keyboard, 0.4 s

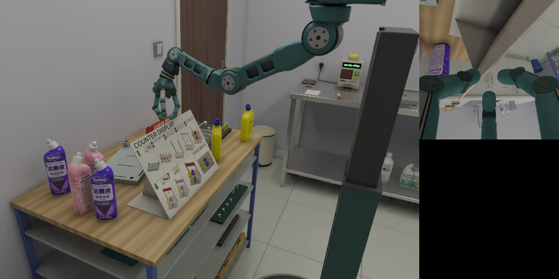R -165 426 1175, 8 80 -60, 83 -39 -40, 26, tips 0 -22 153, 18 11 152, -18 11 152. Base. Camera 718, 1 41 91, 100 -2 0

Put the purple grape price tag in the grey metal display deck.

> d3 f14 s8
